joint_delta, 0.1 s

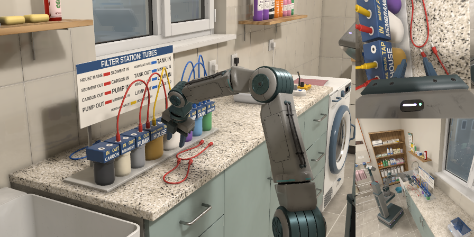R joints 83 22 34 90 -36 48 -85, 351 -537 995, 8 -51 -86, -76 52 -38, 45. Torso joints 370. Base. Camera 420 1108 1523, -5 -96 -26, -100 5 -2

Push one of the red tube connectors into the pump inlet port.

R471502489534376497469500 B500500500
